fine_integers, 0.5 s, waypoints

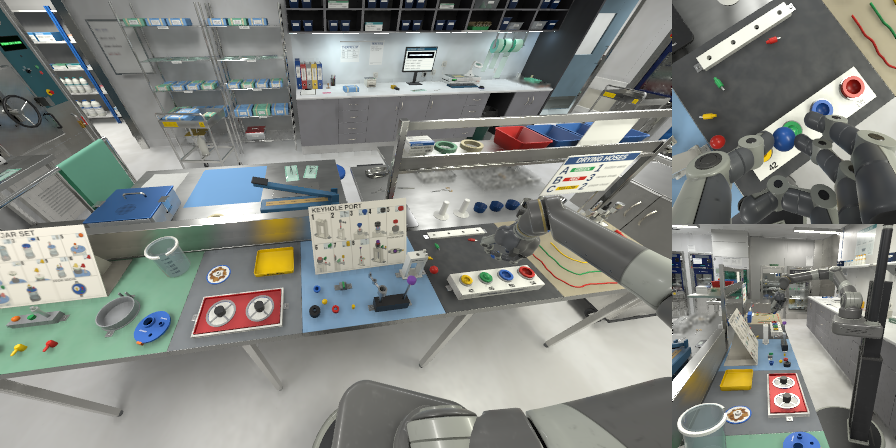R 662 -294 203, 35 -11 -93, -31 -95 0, 23, tips 0 -24 177, 30 32 178, 0 22 179, -30 -25 119. Base. Camera 21 174 839, 71 15 -68, 21 -98 0
66170,-29375,20345,29941,-4757,5685,2315,0,-2411,17698,3034,3225,17811,0,2234,17892,-3034,-2505,11868,0,0,0

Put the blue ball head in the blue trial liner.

68064,-38183,12714,29546,-5768,5886,850,0,-1303,17364,3034,3275,17815,0,701,17345,-3034,-2497,11863,-1,-2,1
